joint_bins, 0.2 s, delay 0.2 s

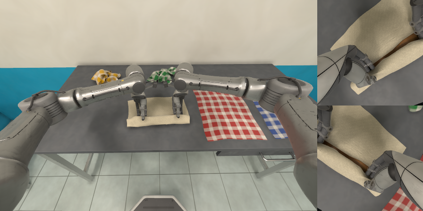R joints 67 42 -72 102 82 -87 68, 558 -102 838, -68 -6 -73, 73 7 -68, 16, tips 16 35 134, 25 67 136, 7 67 135, -11 66 131. L joints 59 38 -62 105 76 -96 79, 544 82 837, -69 -6 -73, -72 -6 69, 19, tips 16 -33 135, 25 -69 135, 6 -69 135, -11 -70 131. Torso joints 690. Base. Head 0 48. Camera 136 0 1386, 67 0 -75, 0 -100 0

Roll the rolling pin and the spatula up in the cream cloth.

126 133 126 144 114 131 139 67 128 125 128 128 130 128 128 130 128 128 130 128 126 131 125 142 115 129 137 72 128 130 128 128 125 128 128 126 128 128 126 128 128 128 128 128 128 128
